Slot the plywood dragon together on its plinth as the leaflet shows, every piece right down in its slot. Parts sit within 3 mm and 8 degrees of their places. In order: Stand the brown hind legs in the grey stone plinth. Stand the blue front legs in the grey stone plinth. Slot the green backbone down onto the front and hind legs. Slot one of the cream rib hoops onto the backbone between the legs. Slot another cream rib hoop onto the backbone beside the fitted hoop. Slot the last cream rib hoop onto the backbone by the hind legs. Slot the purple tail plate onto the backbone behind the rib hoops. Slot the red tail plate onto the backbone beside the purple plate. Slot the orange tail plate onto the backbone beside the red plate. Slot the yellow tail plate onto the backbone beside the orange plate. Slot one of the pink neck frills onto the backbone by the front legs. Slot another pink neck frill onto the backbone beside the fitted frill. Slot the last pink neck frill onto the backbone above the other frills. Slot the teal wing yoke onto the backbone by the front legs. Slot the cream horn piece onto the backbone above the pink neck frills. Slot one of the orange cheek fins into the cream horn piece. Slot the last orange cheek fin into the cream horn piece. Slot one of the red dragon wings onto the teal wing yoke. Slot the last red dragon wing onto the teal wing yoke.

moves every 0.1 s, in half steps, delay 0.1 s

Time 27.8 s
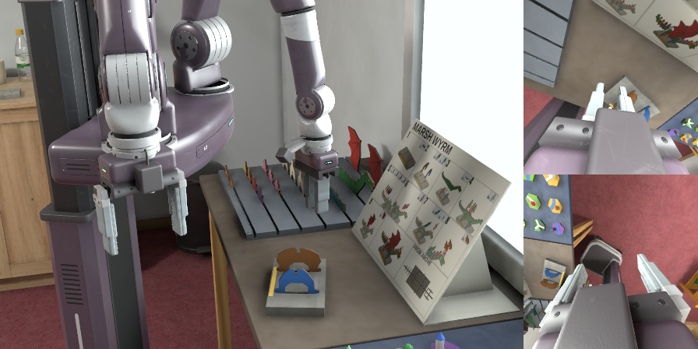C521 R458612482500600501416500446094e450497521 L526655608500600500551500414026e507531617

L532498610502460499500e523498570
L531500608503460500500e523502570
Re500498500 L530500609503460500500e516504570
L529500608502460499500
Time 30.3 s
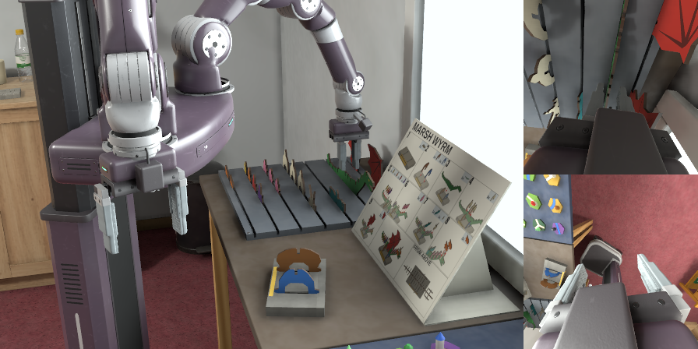C521 R458612483500600500416500446094e450497521 L553668701500600499598500520026e521553679

L497530500
L500534500
L500530500
L499522498
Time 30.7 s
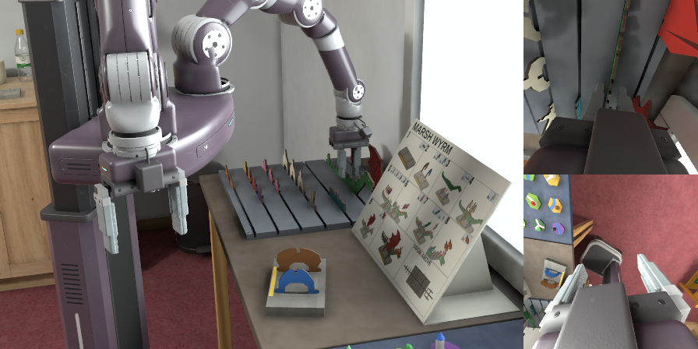C521 R458612483500600501416500446094e450497521 L553675701499600500598501520026e522559680

L497512500
L497506500
hold
L500500500
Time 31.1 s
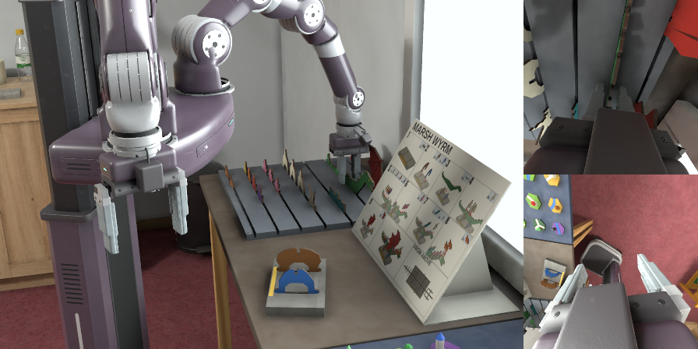C521 R458612483500600500416500446094e450497521 L553678701499600500598501520026e523562680

L500498500500500500474
hold
hold
hold
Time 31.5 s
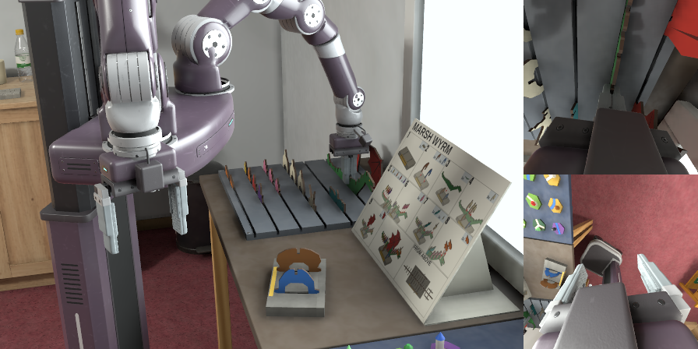C521 R458612483500600500416500446094e450497521 L553678701499600500598501520004e523562680

L500494500
L500478500
L498454497
L495430486
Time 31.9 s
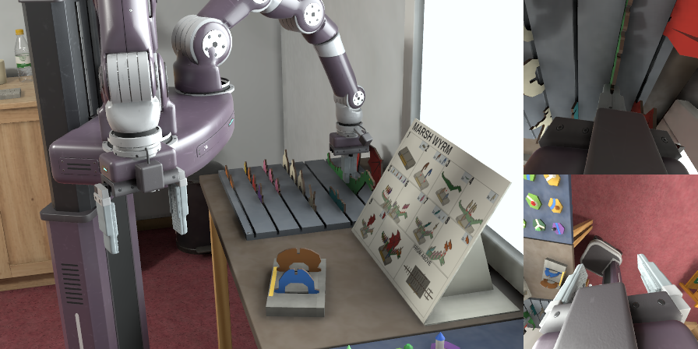C521 R458612483500600500416500446094e450497521 L553677701499600500598501520004e522561680

L490414473
L481416447500504500500
L473432421500506500500
L470458403498506501500e478444442
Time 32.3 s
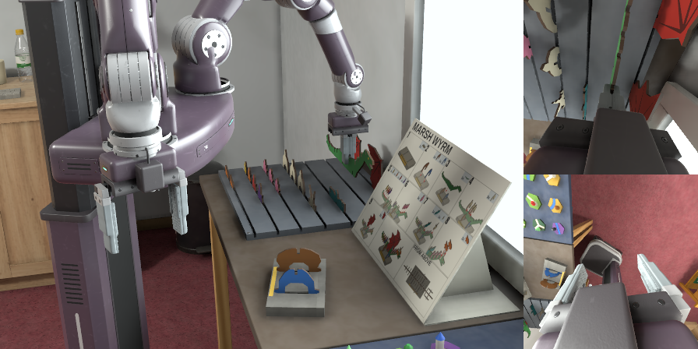C521 R458612483500600500416500446094e450497521 L551661696500600501598500519004e519545675

L467478396498506501500e483464438
L466492391498506501500
L465498390497508500500
L464500388497508500500
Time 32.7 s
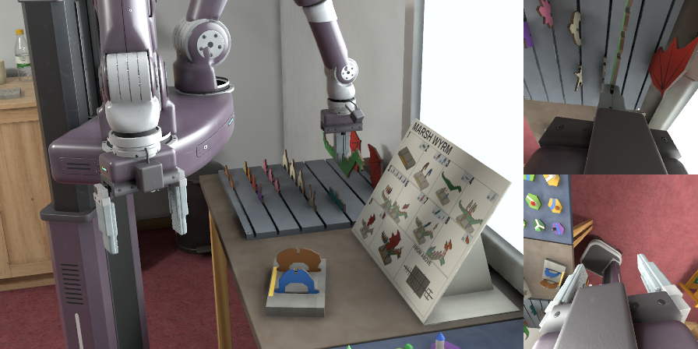C521 R458612482500600500416500446094e450496521 L545655675500600501599500515004e516535662

L464498388497508500500
L464500388497508502500
L464500388497508502500
L465500390497506500500
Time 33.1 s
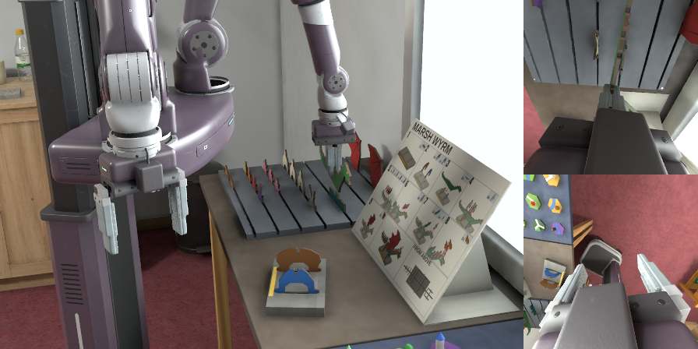C521 R458612482500600500416500446094e450496521 L538655652500600501600500509004e514532648

L463500391497506500500
L462500389498508501500
L465498390497508502500
L465500390496508501500
